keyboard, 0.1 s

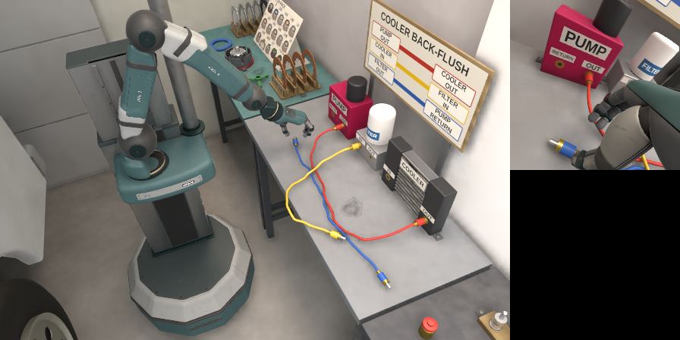R 58 864 1023, 6 97 23, 100 -5 -6, 45, tips 15 17 125, 21 77 126, 4 77 125. Base. Camera 1696, -7 71 70, 100 10 0

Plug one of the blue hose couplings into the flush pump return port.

> a1 k1 x1
